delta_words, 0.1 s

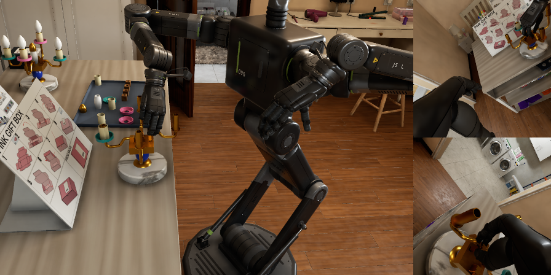R -138 637 1067, -25 97 -3, 23 2 -97, 7, tips 15 37 124, 23 57 125, 6 59 125, -11 43 56, -22 42 51. L 213 468 817, -1 100 0, 97 1 23, 96, tips 15 12 123, 21 -106 124, 4 -106 125, -13 -107 122, -28 -104 102. Base. Camera 1652, 3 52 85, 100 -5 0

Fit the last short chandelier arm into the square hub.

R down 4 tipaway 0 close 7t502524490i497488495m500488494r500500500l501499501 L right 0 tipaway 0 B500500500
